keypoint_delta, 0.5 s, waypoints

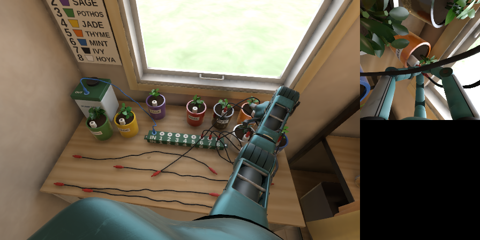R 361 609 542, 9 65 75, 9 -76 65, 3, tips 0 -6 146, 9 5 150, -11 6 150. Base. Head 41 52. Camera 764, 0 78 62, 100 0 0

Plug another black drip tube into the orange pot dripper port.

R501515500499516487502486513t500500500i467481469m532481472
